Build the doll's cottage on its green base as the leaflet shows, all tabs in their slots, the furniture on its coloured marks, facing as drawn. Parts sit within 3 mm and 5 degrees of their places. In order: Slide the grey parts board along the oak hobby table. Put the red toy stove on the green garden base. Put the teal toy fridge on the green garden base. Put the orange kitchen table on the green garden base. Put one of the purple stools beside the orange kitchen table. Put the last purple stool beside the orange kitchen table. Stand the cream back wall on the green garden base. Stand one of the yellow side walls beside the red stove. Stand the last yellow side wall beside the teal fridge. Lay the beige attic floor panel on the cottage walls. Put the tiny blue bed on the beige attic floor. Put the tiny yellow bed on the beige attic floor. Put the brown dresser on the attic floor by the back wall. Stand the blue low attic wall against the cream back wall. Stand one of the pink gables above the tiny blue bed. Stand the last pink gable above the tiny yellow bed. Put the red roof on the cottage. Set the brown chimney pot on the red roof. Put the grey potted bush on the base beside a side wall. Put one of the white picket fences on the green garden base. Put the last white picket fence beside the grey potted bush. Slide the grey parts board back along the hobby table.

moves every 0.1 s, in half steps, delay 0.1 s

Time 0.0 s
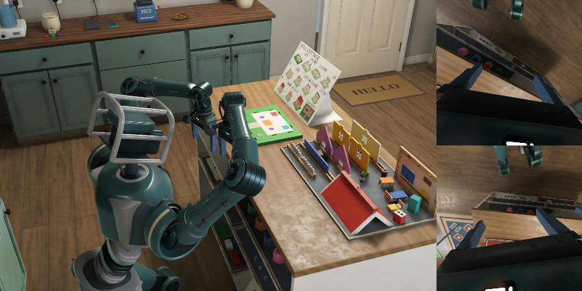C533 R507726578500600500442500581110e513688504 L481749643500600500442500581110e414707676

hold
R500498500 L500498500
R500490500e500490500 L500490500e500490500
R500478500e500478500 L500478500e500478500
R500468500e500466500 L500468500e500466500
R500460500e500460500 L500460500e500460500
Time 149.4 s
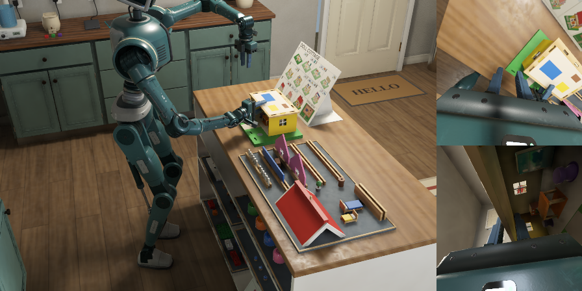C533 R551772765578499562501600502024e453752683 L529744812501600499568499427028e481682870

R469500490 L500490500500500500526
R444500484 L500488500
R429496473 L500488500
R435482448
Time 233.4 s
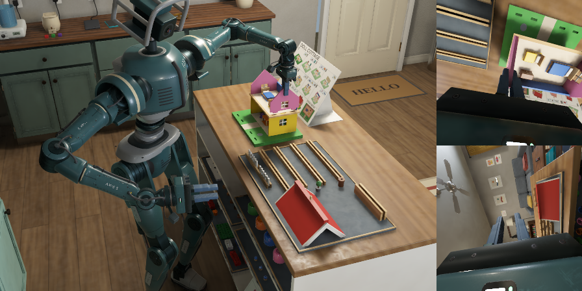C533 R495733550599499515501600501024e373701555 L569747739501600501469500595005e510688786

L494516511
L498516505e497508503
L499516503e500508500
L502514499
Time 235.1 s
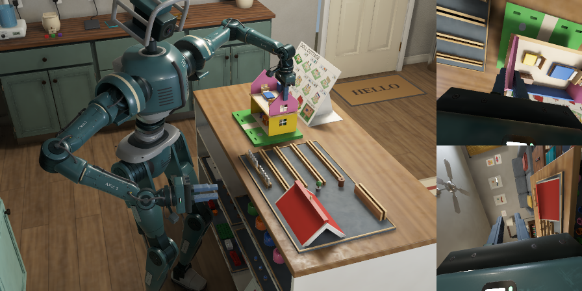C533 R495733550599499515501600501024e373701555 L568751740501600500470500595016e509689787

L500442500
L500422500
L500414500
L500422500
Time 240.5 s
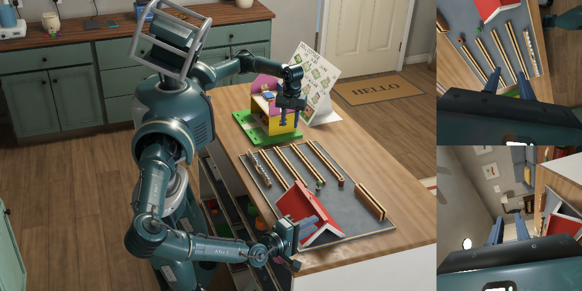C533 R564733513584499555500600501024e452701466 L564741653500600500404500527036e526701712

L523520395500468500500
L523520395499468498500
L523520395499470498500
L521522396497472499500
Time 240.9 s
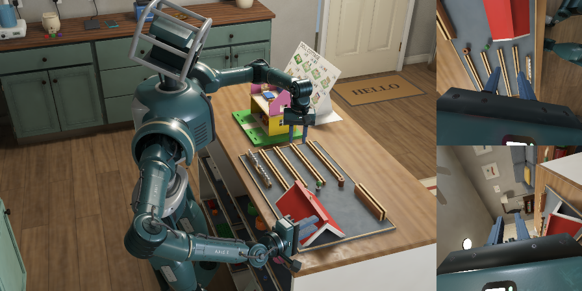C533 R564733513584499555500600501024e452701466 L570746628500600501400500501036e540704695

L522526398497472499500
L521532401499474498500
L520540403500476500500
L520552409500476500500
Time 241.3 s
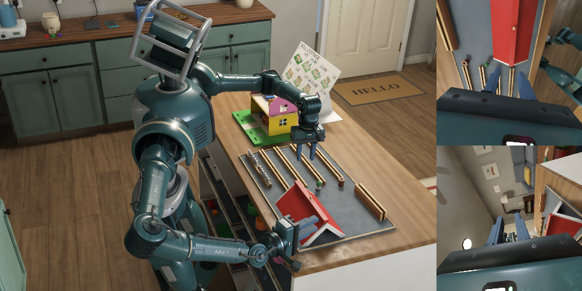C533 R564733513584499555500600501024e452701466 L574752606500600500402500482036e547708675

L519564421499480498500
L512568444499486498500
L507566466497492499500
L504552485
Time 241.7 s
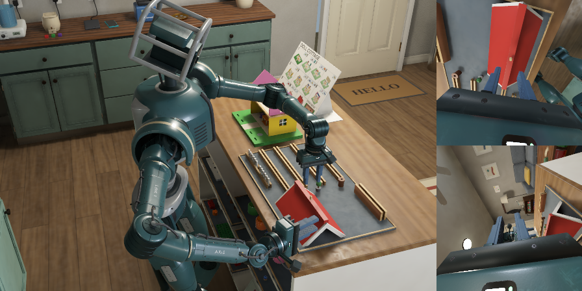C533 R564733512584499555500600501024e452701466 L577764594500600500404500471036e548714663

L503534497
L501518502
hold
hold
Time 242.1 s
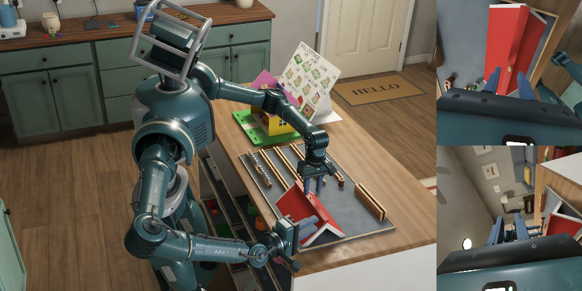C533 R564733513584499555500600501024e452701466 L577771593500600499405500470036e547716662

L500500500
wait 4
L498500501
hold
hold
hold
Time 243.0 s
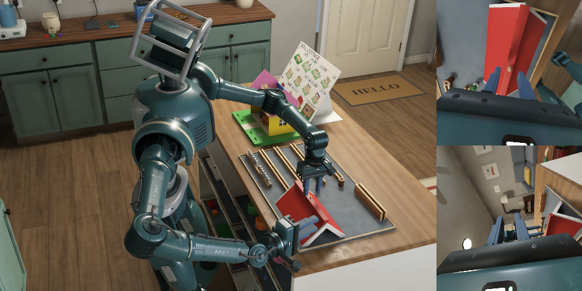C533 R564733513584499555500600501024e452701466 L577771593500600499404500470036e547716662

L498512501
L496524502
L497540503
L499546503
L498540501
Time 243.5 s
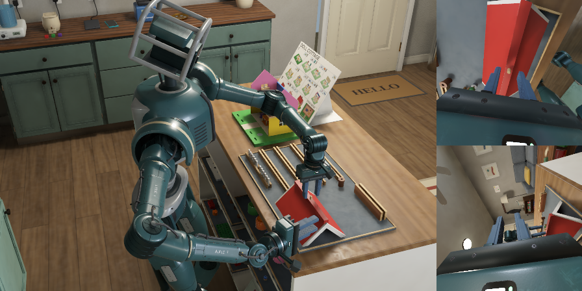C533 R564733513584499555500600501024e452701466 L576777594500600499405500470036e546719662

L497528499
L499514498
hold
L500500500
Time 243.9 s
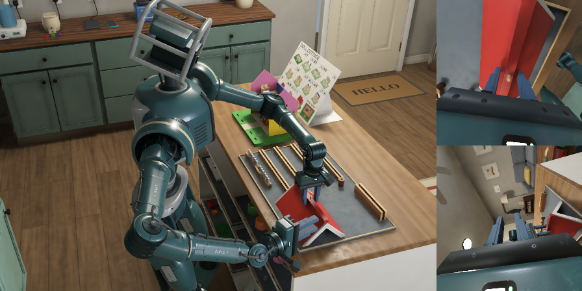C533 R564733513584499555500600501024e452701466 L576782594500600499405500470036e545721662

L500500500500500500464
hold
hold
hold
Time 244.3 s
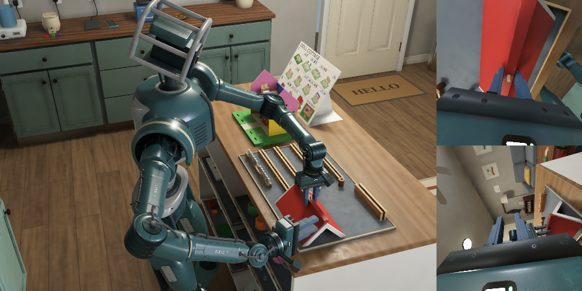C533 R564733513584499555500600501024e452701466 L576782594500600499405500470018e545721662

hold
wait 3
L500484500
L499464503500498500500
L497436517500490500500
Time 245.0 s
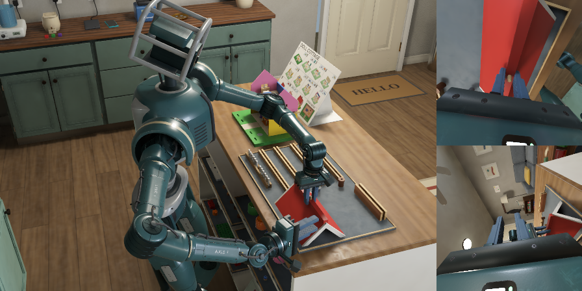C533 R564733513584499555500600501024e452701466 L576780594500600499405500470017e546719663

L493418532500482500500
L485416553500472500500
L480426568503466501500
L477440576501462502500
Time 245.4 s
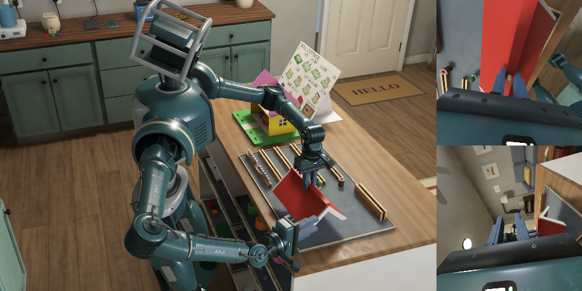C533 R564733512584499555500600501024e452701466 L573762604500600500412500453017e546713674

L478448578501460502500
L478458578500460500500
L477462576500460500500
L477468574501462502500
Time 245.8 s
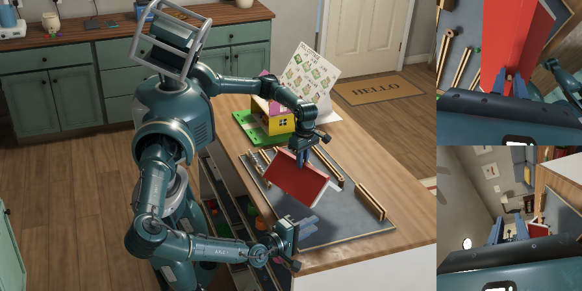C533 R564733513584499555500600501024e452701466 L569754618501600499426500432017e541710689

L478470572501462502500
L480474568501460502500
L480474568503460501500
L480474566502462499500
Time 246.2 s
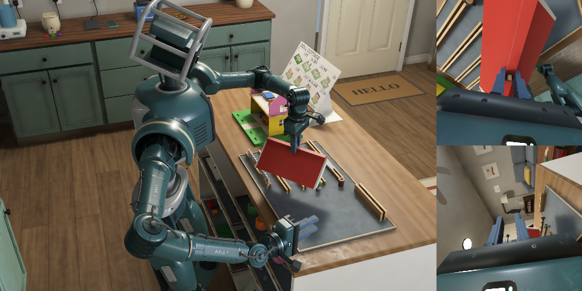C533 R564733513584499555500600501024e452701466 L565748633500600500449500414017e534707702

L481474566500462500500
L481474564500462500500
L482474563501462502500
L482474563501462502500
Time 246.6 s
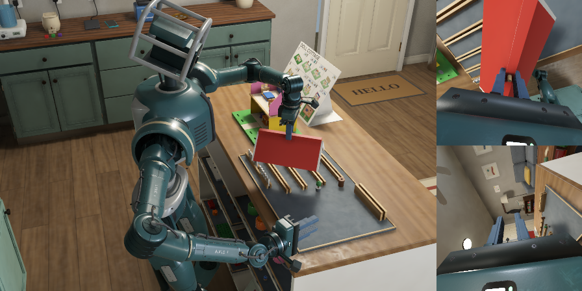C533 R564733513584499555500600501024e452701466 L560742647501600500475500403017e525704713

L482476563500460500500
L482476561502460499500
L481476559500462500500
L483476560500462500500
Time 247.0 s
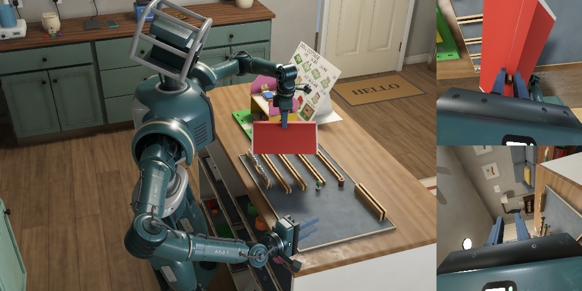C533 R564733513584499555500600501024e452701466 L556737662500600500507500400017e515700721

L483476560500462500500
L483476560502462499500
L483476560502462499500
L483474560500462500500
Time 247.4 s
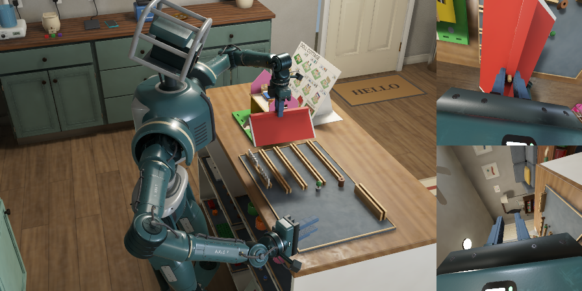C533 R564733513584499555500600501024e452701466 L553733673501600501531500405017e503695728

L483474560500462500500
L482476561500460500500
L482476561500460500500
L482476561500462500500
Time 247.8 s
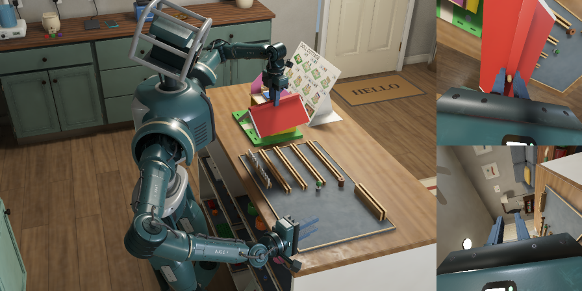C533 R564733513584499555500600501024e452701466 L549728686501600500557500418017e491691732

L482476561502462499500
L482474561502462499500
L482474563500462500500
L481474566500462500500
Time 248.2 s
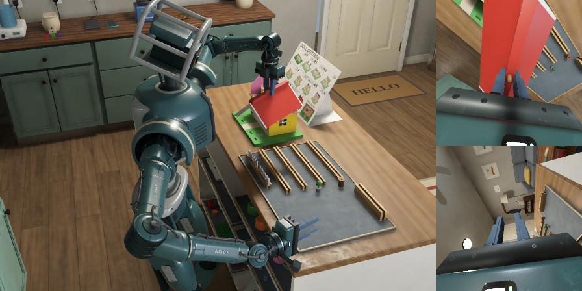C533 R564733513584499555500600501024e452701466 L545722699501600501578500437017e480687733

L481474566501460502500
L481474566501462502500
L480474566500462500500
L479474569502462499500
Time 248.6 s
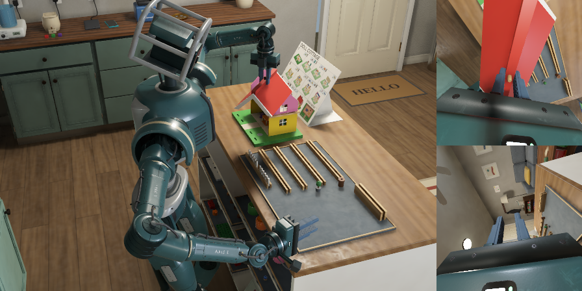C533 R564733513584499555500600501024e452701466 L541717714500600500594500465017e472685733

L478472572502460499500e461478496
L478472573500460500500e464464492
L477472576500462500500e462454489
L475474581502462499500e467446484
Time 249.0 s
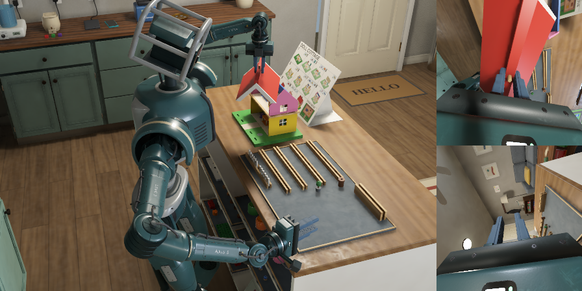C533 R564733513584499555500600501024e452701466 L536711730500600500600500493017e464678732

L473476587502462499500e469440481
L472484594502462499500e480456485
L473498596502462499500
L475524581502470499500
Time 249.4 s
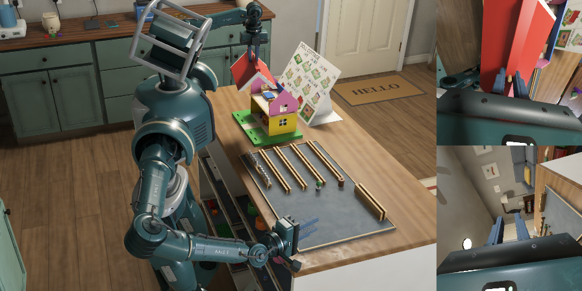C533 R564733512584499555500600501024e452701466 L531708747501600501598499518017e460669729

L482544561500480500500
L489544534500490500500
L497534512
L498518501
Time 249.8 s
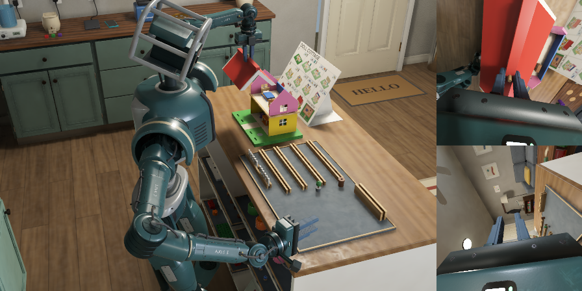C533 R564733513584499555500600501024e452701466 L528716758501600501595499531017e459670729

L499508498
hold
hold
hold
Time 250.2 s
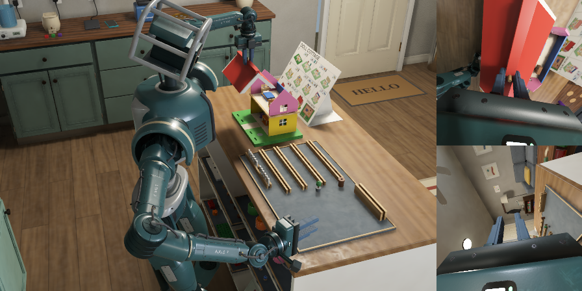C533 R564733513584499555500600501024e452701466 L528717758501600501595499530017e459670729

hold
L500498500
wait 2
L512500503
L530500508
L557502518
L578504526
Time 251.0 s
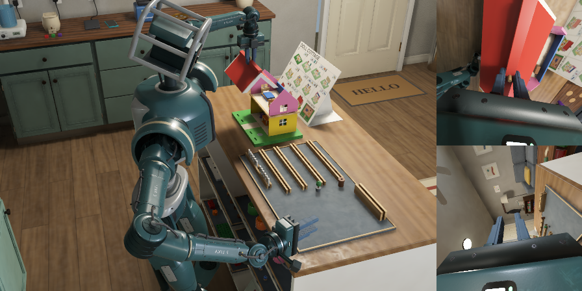C533 R564733513584499555500600501024e452701466 L534717760501600501595499530017e465672731

L590514529
L593528530
L585550527
L570568523
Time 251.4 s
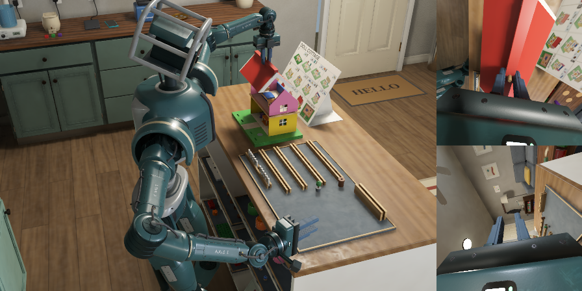C533 R564733513584499555500600501024e452701466 L555726766500600500595499530017e488688732

L546568514
L522554505
L506538504
L499526503
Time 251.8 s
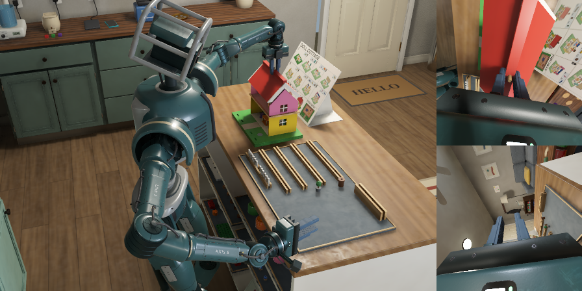C533 R564733513584499555500600501024e452701466 L559736768501600501595499531017e495696730

L498520501
L499518498
L500520500
L499520503503500503500
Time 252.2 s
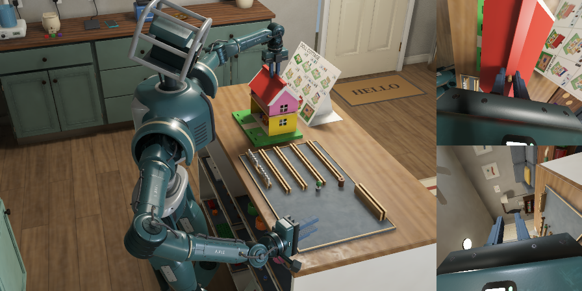C533 R564733512584499555500600501024e452701466 L559739768502600499595498531017e494695731

L501516502
hold
hold
L501510502
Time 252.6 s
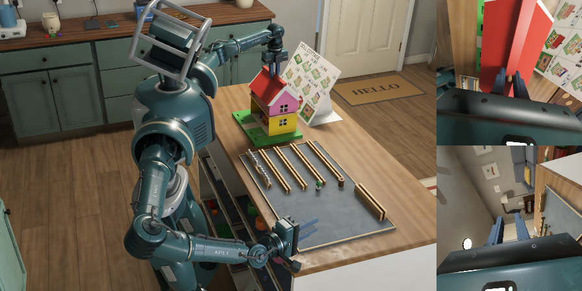C533 R564733512584499555500600501024e452701466 L559739768502600500595499531017e494696731

L501500502
L501488502
L500476500
L501474497504500500500
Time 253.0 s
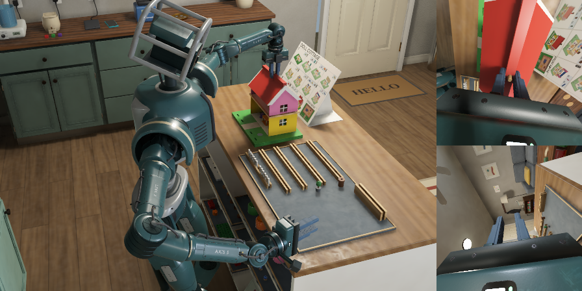C533 R564733513584499555500600501024e452701466 L559737768500600501595500531017e495696731

L500482496507500501500
L501494497
L502502499
L500508500
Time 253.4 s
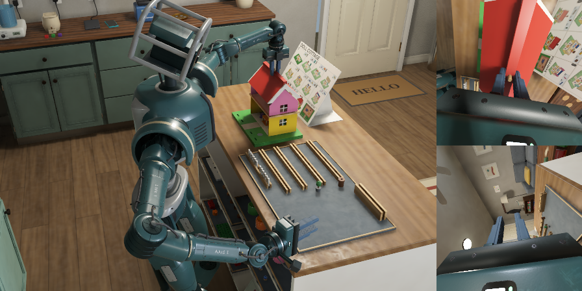C533 R564733513584499555500600501024e452701466 L559736767500600504595499531017e494696731

L500512500
L498516501
L500516500
L500516500
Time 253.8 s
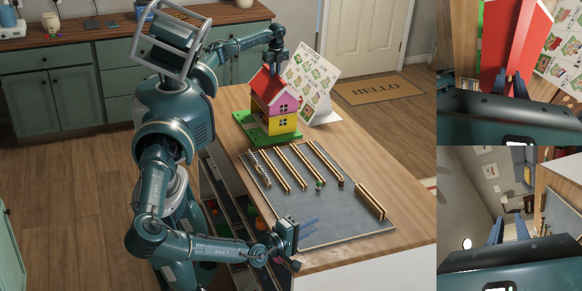C533 R564733513584499555500600501024e452701466 L559739767500600504595499531017e494695731

L500514500
L499512498
L499508498
hold
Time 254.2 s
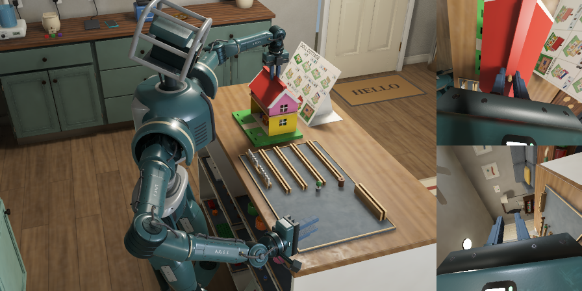C533 R564733512584499555500600501024e452701466 L559741767500600505595499530017e493695731

hold
hold
L500504500498498501511
hold
hold
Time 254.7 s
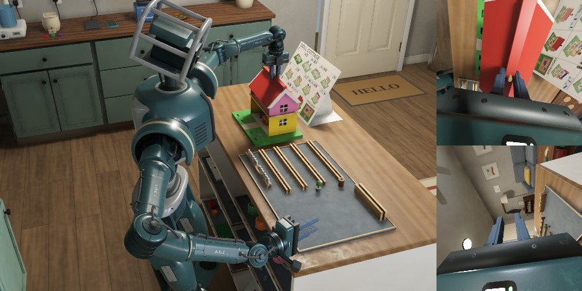C533 R564733513584499555500600501024e452701466 L559742767499600504595500531028e493695731

hold
hold
hold
L500486500
L500466500
